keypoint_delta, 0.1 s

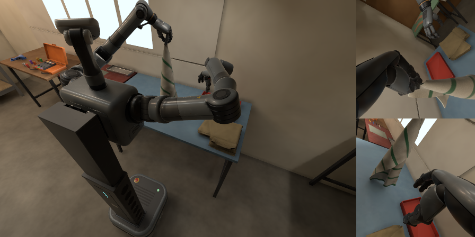R 166 542 845, -6 98 17, -33 -18 93, 72, tips 17 3 123, 28 91 124, 6 91 124, -17 91 121. L -70 363 1065, 16 92 35, -95 5 31, 0, tips 13 -39 123, 23 -46 123, 6 -51 126, -13 -48 121. Base. Camera 965, 1 70 71, 100 -1 0

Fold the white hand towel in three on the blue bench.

R500500500502501495499499504t500500500i500500500m500500500r500500500 L502500499503498506510498498t508471487i498515492m500512494r500500500 B500500500
